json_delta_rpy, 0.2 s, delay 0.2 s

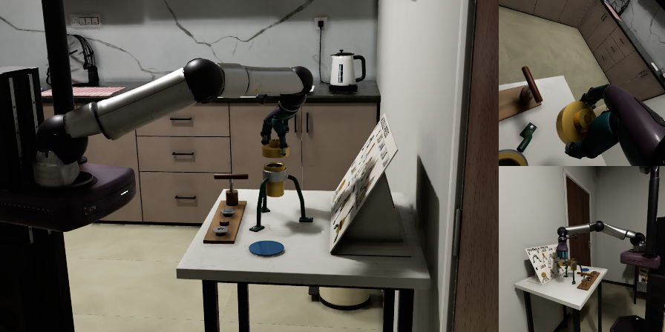R 368 540 178, 1 1 -100, -79 61 0, 71, tips 15 3 125, 24 89 125, 6 89 126, -10 43 56, -22 41 51. Base. Camera 1043 -1085 630, -41 87 -28, 91 42 -3

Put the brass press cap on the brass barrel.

{"arm": {"position": {"x": 15.1, "y": -37.6, "z": 2.5}, "rotation": {"roll": -0.2, "pitch": 0.0, "yaw": 3.6}, "grip": 0.57}}
